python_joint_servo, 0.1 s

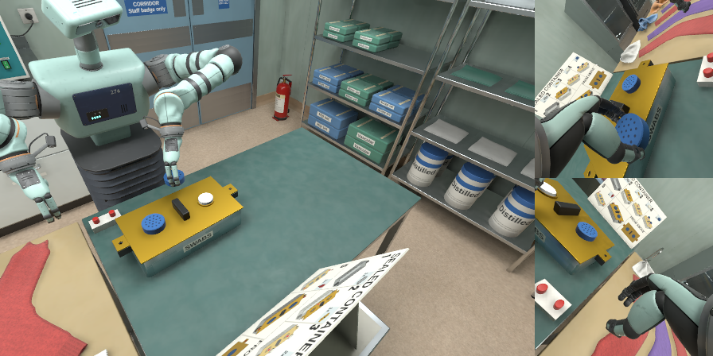R joints 113 92 -94 127 -127 73 -135, 497 -261 977, -3 0 -100, 100 1 -3, 34, tips 13 16 104, 18 63 105, 3 63 105. L joints 114 55 -89 111 90 -67 83, 535 35 966, 0 0 -100, -90 44 0, 50, tips 13 -8 104, 17 -71 105, 3 -70 105. Torso joints 173. Base. Camera 1175 -193 1517, -55 52 -65, 65 76 6
right.servo_j([1.976, 1.612, -1.633, 2.224, -2.209, 1.280, -2.348])
right.gripper.move(0.034)
right.move_thumb(0.013, 0.016, 0.104)
right.move_index(0.018, 0.063, 0.105)
right.move_middle(0.003, 0.063, 0.105)
left.servo_j([1.993, 0.964, -1.562, 1.933, 1.573, -1.170, 1.440])
left.gripper.move(0.050)
left.move_thumb(0.013, -0.008, 0.104)
left.move_index(0.017, -0.071, 0.105)
left.move_middle(0.003, -0.070, 0.105)
torso.move(0.173)
base.move(0.000, 0.000, 0.000)

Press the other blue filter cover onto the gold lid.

right.move_middle(0.003, 0.062, 0.105)
left.servo_j([1.965, 0.970, -1.549, 1.838, 1.603, -1.138, 1.314])
left.gripper.move(0.035)
left.move_thumb(0.016, -0.048, 0.093)
left.move_index(0.017, -0.042, 0.098)
left.move_middle(0.003, -0.054, 0.101)
